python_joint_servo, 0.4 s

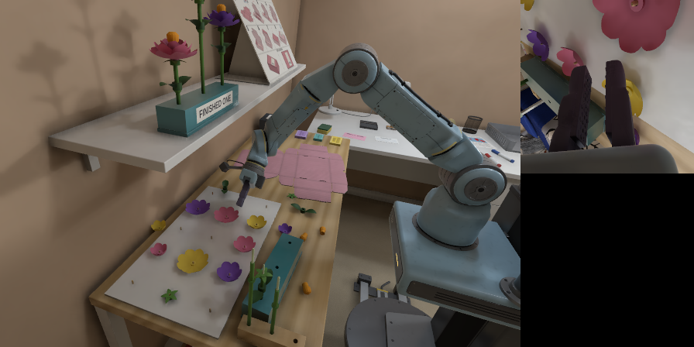R joints -5 50 -7 95 53 61 102, 633 139 57, 11 68 -73, 20 -73 -65, 14. Torso joints 481. Base. Camera 390 753 535, 25 -83 -50, -95 -32 6
arm.servo_j([-0.095, 0.869, -0.120, 1.663, 0.917, 1.067, 1.786])
arm.gripper.move(0.014)
torso.move(0.481)
base.move(0.000, 0.000, 0.000)

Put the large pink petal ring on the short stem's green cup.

arm.servo_j([-0.008, 0.950, -0.131, 1.578, 0.953, 1.160, 1.863])
